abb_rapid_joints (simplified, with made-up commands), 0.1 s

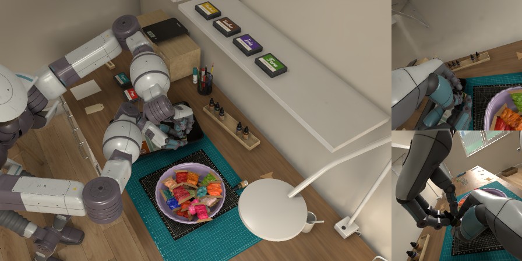R joints 127 -3 -99 105 -152 110 1, 711 279 169, 73 45 -51, 53 -85 0, 9, tips 21 36 153, 24 75 155, 9 56 79. L joints 150 49 -107 112 77 -110 130, 715 285 214, 0 0 -100, -29 -96 0, 11, tips 21 -41 153, 34 -73 154, 9 -72 154. Torso joints 281. Camera 1001 -659 1359, -16 64 -76, 97 24 0
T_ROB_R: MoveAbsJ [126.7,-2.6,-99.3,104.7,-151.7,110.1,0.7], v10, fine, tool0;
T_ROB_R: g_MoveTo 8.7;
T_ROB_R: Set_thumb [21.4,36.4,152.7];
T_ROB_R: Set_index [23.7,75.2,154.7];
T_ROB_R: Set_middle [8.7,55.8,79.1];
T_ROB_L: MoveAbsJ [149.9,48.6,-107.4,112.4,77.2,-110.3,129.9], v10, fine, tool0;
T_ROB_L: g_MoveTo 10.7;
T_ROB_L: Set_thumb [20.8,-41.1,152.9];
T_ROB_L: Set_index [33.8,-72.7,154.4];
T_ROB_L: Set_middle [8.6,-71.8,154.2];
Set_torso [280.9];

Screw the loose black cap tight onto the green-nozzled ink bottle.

T_ROB_R: MoveAbsJ [130.0,-0.5,-101.8,107.4,-150.7,104.0,0.8], v150, fine, tool0;
T_ROB_R: g_MoveTo 0.0;
T_ROB_R: Set_thumb [27.2,73.3,137.8];
T_ROB_R: Set_index [30.7,39.2,138.5];
T_ROB_R: Set_middle [8.7,55.0,79.7];
T_ROB_L: MoveAbsJ [150.5,51.1,-107.4,115.4,73.3,-105.9,120.6], v150, fine, tool0;
T_ROB_L: g_MoveTo 0.0;
T_ROB_L: Set_thumb [21.8,-48.1,150.9];
T_ROB_L: Set_index [33.0,-67.9,152.7];
T_ROB_L: Set_middle [8.6,-70.5,153.8];
Set_torso [279.2];
